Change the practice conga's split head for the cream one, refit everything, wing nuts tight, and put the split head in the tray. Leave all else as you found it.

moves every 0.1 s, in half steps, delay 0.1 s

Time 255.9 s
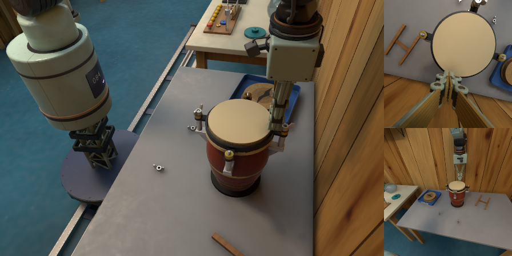C546 R540623372501600500520500598000e464462421

R514500534
R524502527
R532500520
R538502511
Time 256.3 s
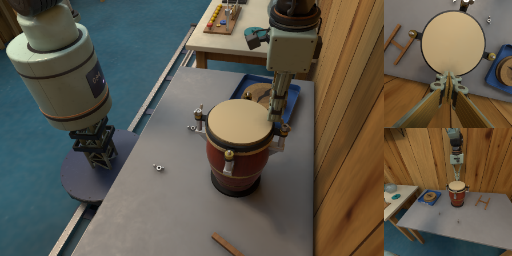C546 R543623378500600500520500598000e466463425

R543502504
R541500493
R540500484
R533500477
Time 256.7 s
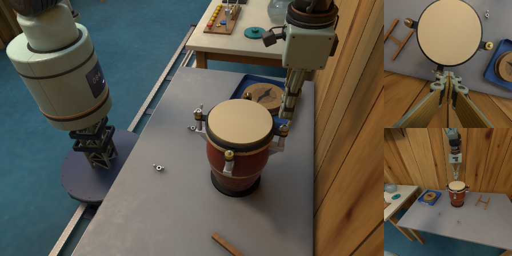C546 R551623379499600500520500598000e471467424

R527500471
R515500467
R505502464
R495502463
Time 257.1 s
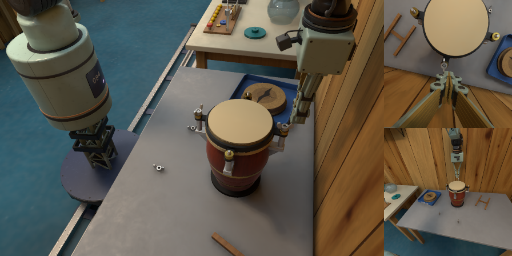C546 R556623373499600501520500598000e473472421

R486500466
R475500476
R468500480
R461500487
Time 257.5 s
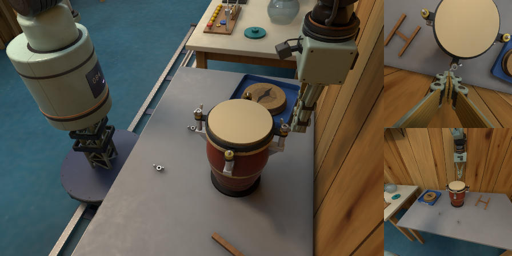C546 R553623367500600501520499598000e470471417

R459500495
R458500508
R462500515
R469498522
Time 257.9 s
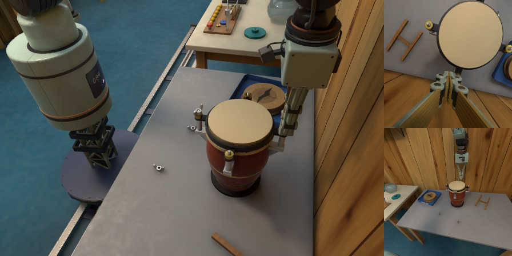C546 R545624366501600500520500598000e466466418

R475500528
R484502534
R493500538
R505498537
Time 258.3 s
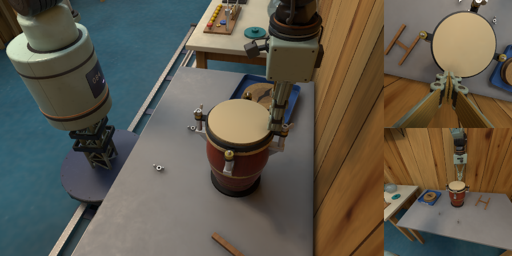C546 R540624373501600500520500598000e464462421

R514500534
R526502526
R532502520
R539500513
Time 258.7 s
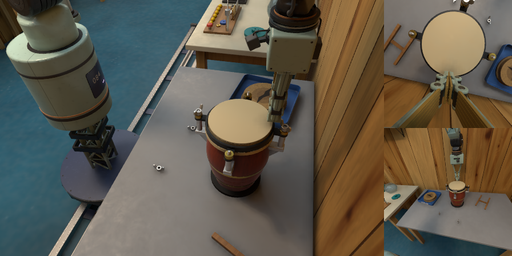C546 R543623378500600500520500598000e467463425

R540500503
R541500493
R540500484
R533502477
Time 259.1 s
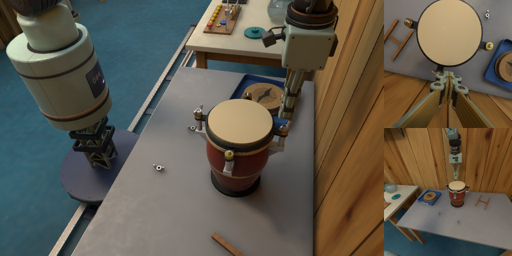C546 R551623379499600500520500598000e471468424

R527500471
R515502467
R505502464
R495500463
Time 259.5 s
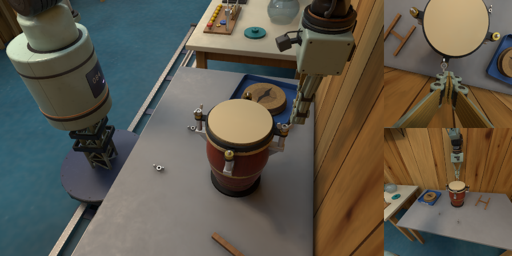C546 R556624372499600501520500598000e473472420

R486500466
R477500474
R468500480
R462500489
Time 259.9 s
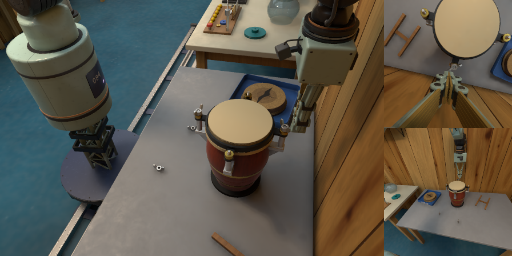C546 R552624366500600501520499598000e470471417

R463498497
R473500503
hold
hold
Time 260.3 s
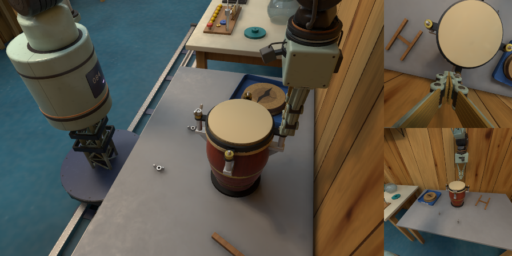C546 R546624366501600500520500598000e467468417

hold
hold
hold
R484500505
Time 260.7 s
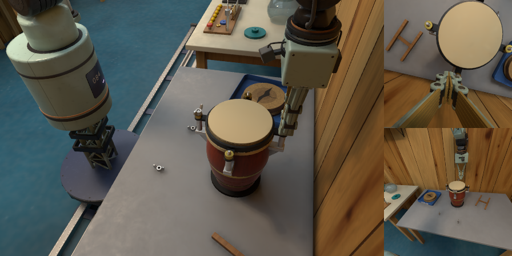C546 R547624366500600500520500598000e468468417

R470500512
R466498521
R473500529
R484502534
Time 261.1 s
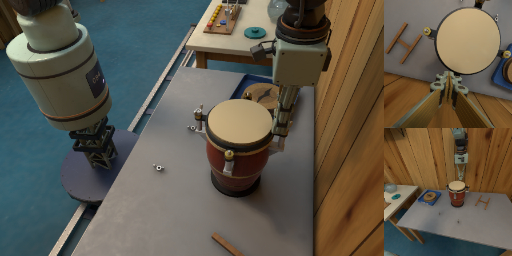C546 R541624369501600500520500598000e464464419

R494500535
R506498536
R514500534
R524502527
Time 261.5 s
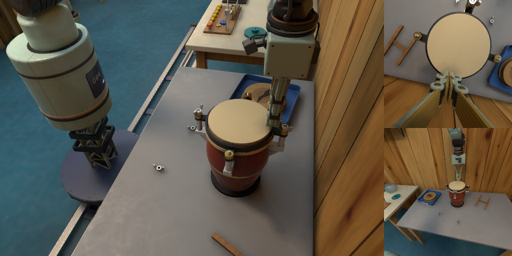C546 R541624376500600500520500598000e465462423

R532502520
R538500511500500500500
R539498501
R527486497
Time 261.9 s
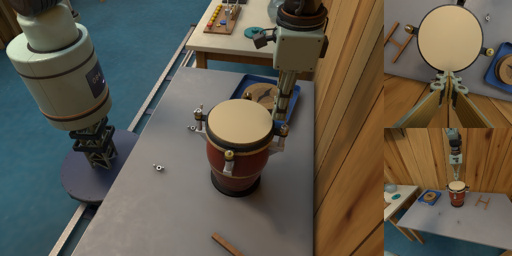C546 R547624379499600499520501598000e469465425

R511474495502494499500
R497474492502470499500
R497486483499444498540
R496496479500430500500
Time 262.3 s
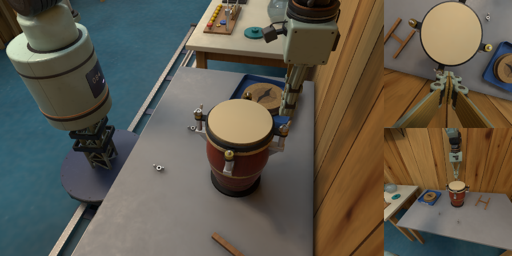C546 R549620378500600500506500600000e468464425

R496494479500428500500
R496494479500428500500
R495496482500432500500
R497498488500456500500
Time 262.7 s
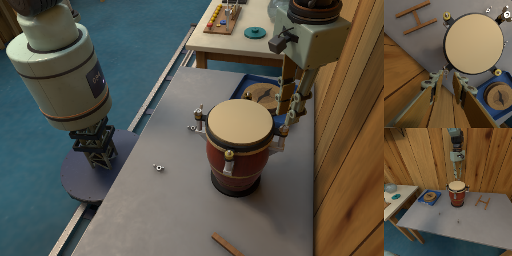C546 R548618374500600500456500590040e467464423

hold
hold
hold
R499514498500498500500
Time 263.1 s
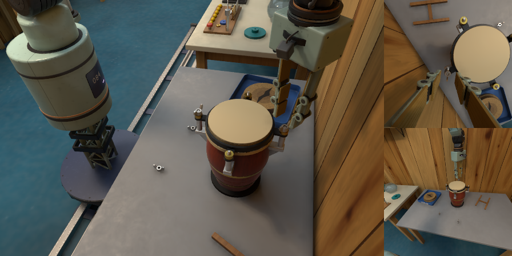C546 R548618373500600500444500583040e467464422

R499526498500494500500
R499530498
R500522500
hold
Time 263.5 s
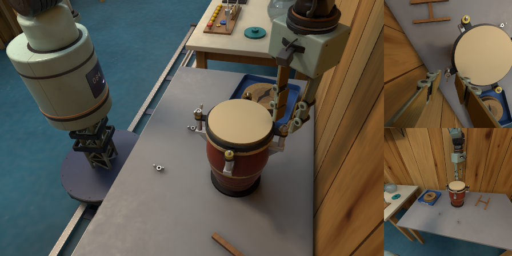C546 R548623372500600500442500582040e468467421

R500504500
hold
R500500500500500500460
R500500500
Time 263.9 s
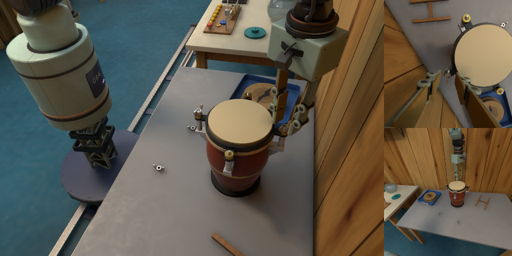C546 R548624372500600500442500582040e469467421

hold
hold
hold
hold
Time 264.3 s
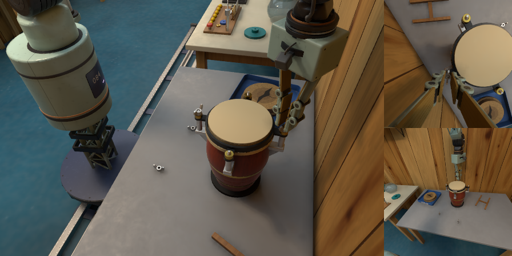C546 R548624372500600500442500582003e469467421

hold
hold
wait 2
R498500501500534500500
R498500501500568500500
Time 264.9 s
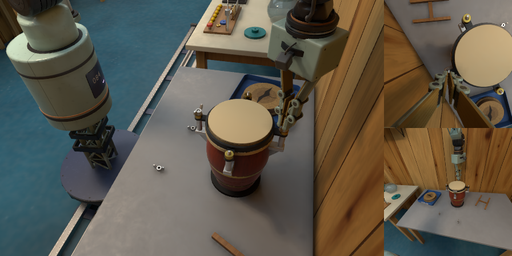C546 R548624372500600500455500589003e468467421

R500500500500584500500
R500500500500586500500
R500500500500586500500
R498500501500584500500
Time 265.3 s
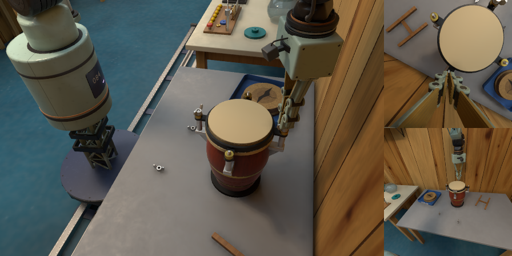C546 R548624372500600499515501599003e469467421

R500500500500584500500
R500500500500584500500
R500500500500586500500
R498500501500586500500
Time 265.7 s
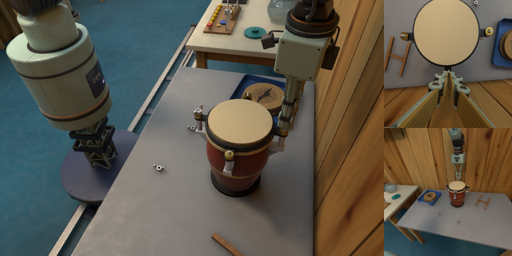C546 R548624372499600500562501578003e469467421

R498500501500586500500
R498500501500586500500
R498500501500586500500
R498500501500586500500
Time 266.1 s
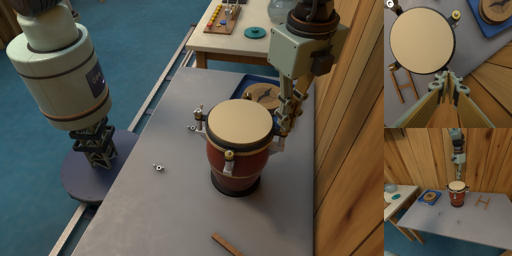C546 R548624372499600500596501529003e469467421

R498500501500588500500
R498500501500584500500
R498500501500558500500
hold
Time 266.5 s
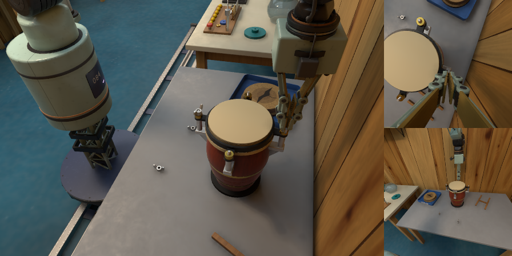C546 R548624372500600500597500478003e469467421

hold
R498500501500506500500
hold
hold
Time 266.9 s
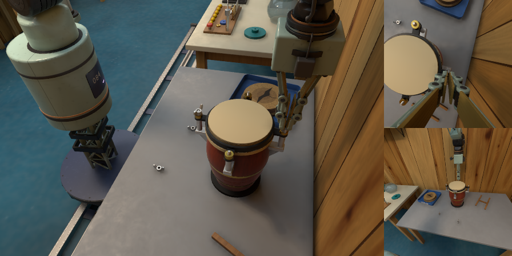C546 R548624372500600500597500475003e468467421

R498500501500504500518
hold
hold
hold
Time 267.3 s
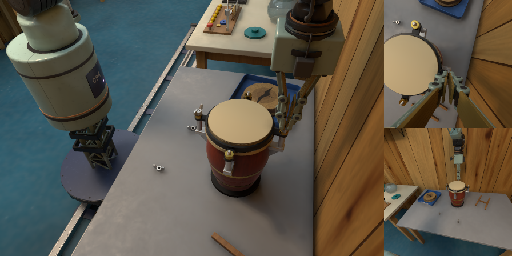C546 R548624372500600500597500476003e468467421

hold
hold
hold
hold
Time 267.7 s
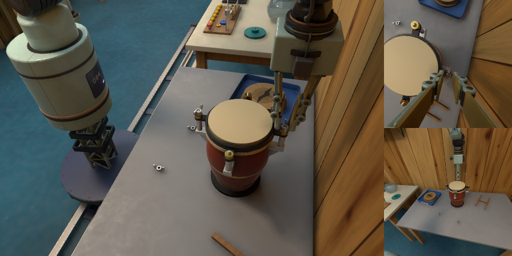C546 R548624373500600500597500474024e468467421

hold
hold
R496466500500494500500
R483436503500488500512
R439438512500476500500
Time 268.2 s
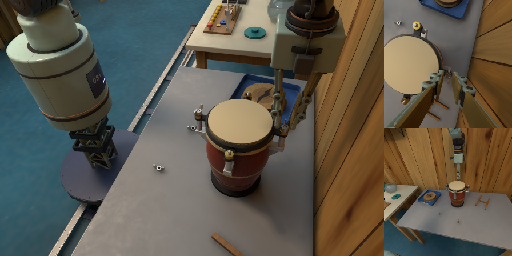C546 R545615373500600500598500479025e465463422

R397474520501464502500
R370496526501456502500
R364498529501456502500
R364498529501456502500
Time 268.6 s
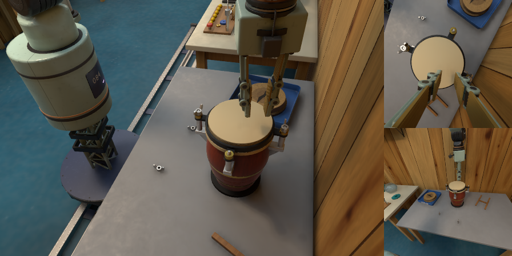C546 R523614377501600499600499506036e450449426

R366500528500456504500
R364500529502456506500
R364502529502456506500
R365504526502456506500
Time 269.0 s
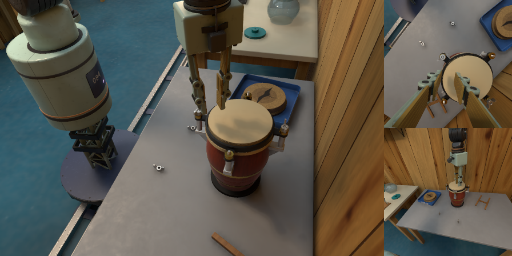C546 R492614384502600499592499540036e435438430

R368510527502456506500
R375534527502456506500
R386560525500456504500
R410592519500456504500
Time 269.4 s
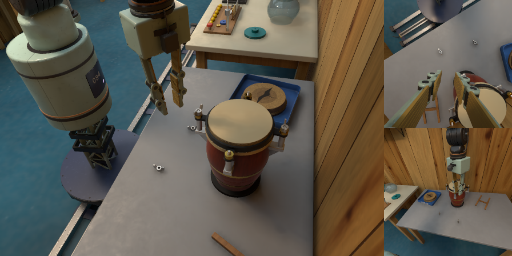C546 R470620388502600499577499564036e425434429

R435616513502456506500
R462630507502456506500
R474634507500458504500
R480630506499460503500
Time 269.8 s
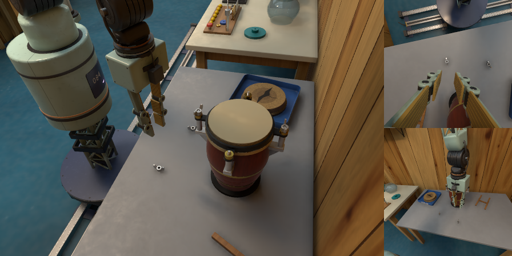C546 R459646390500600500553500585036e437448412

R483624503498464501500
R488596503499478498500
R492566503
R496546500
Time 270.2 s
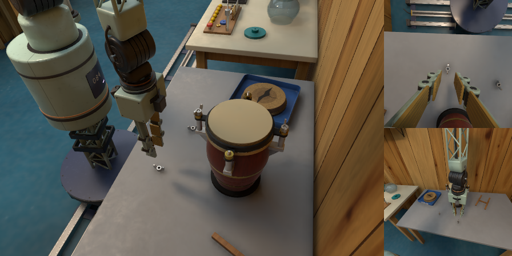C546 R457667391500600500538500592036e449465399

R499546498500500500500
R499550498498496501500
R500546500498492501500
R500528500
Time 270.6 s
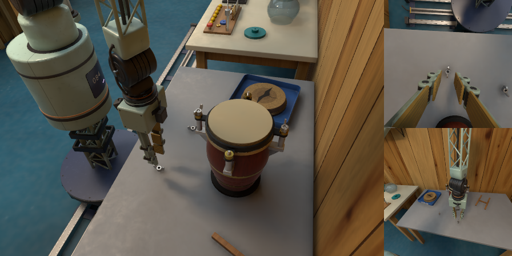C546 R456678391499600500535500594036e454474393

hold
hold
hold
R500526500500504500500
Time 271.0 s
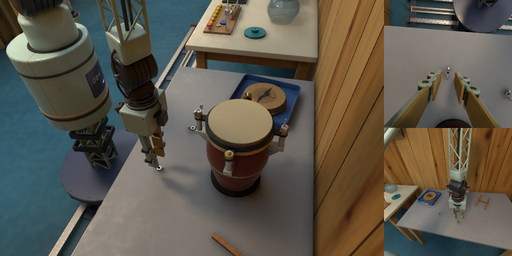C546 R456678391500600500535500594036e455475393

R498550501500508500500
R500556500
R498536501
R500516500499500498500
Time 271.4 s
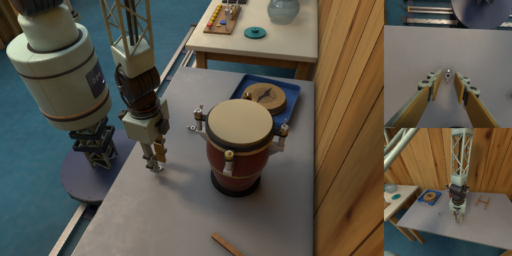C546 R456687391499600500538500592036e460485388

hold
hold
R500500500500500500464
hold
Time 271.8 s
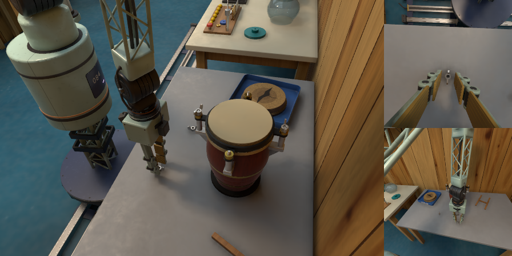C546 R456688391500600500538500592036e460485388

hold
hold
hold
hold
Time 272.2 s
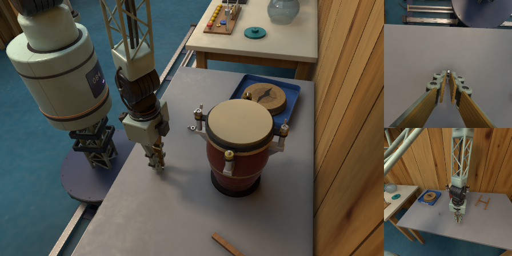C546 R456688391500600500538500592003e460485388

hold
hold
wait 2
R500466500500490500500
R500434500500480500500
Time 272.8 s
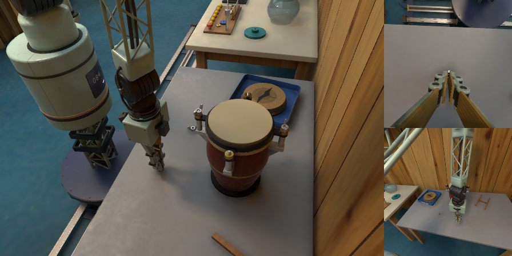C546 R456686391500600500536500593003e459483389

R500424500500478500500
R505440497500480500500
R505450497501482502500
R506448498501484502500
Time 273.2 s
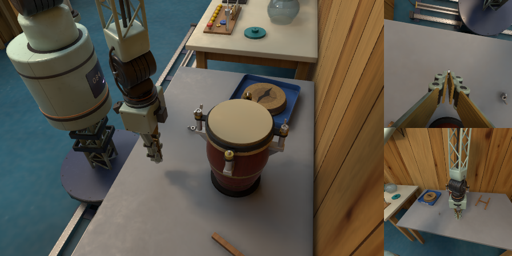C546 R457673391500600499523501597003e452470396

R505448497500482500500
R507436496500474500500
R507426493500466500500
R510416494501458502500
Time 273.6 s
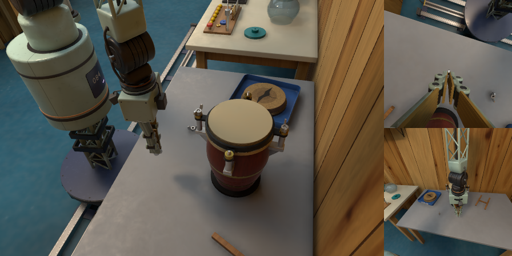C546 R458659390501600499503501600003e444458404

R512406493501442502500
R512394493501428502500
R514386491500420500500
R517386489500418500500
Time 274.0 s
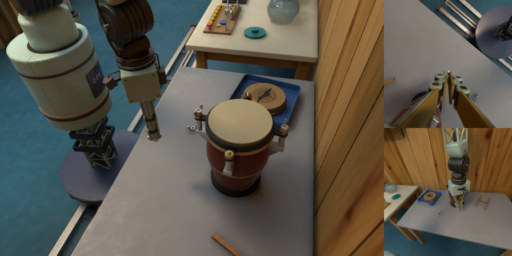C546 R460638388501600499457501590003e431442417

R528390485501416502500
R542398476501418502500
R561414461501418502500
R576434452500418500500
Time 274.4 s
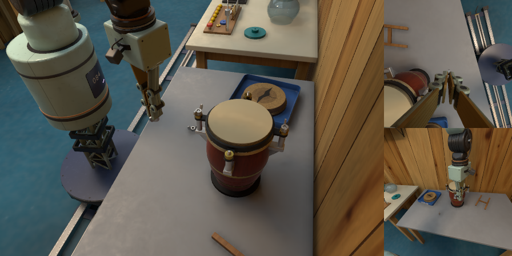C546 R467618385500600500417500556003e422433429

R591462442500416500500
R599482440500416500500
R604498436501416497500
R602502437500418496500
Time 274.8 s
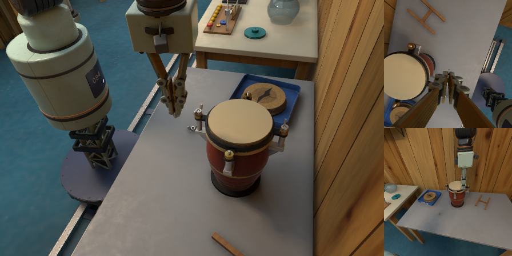C546 R485610373498600501400498499003e430438424

R593504441498424494500
R582508450497434495500
R557524466497446495500
R535536480498458497500
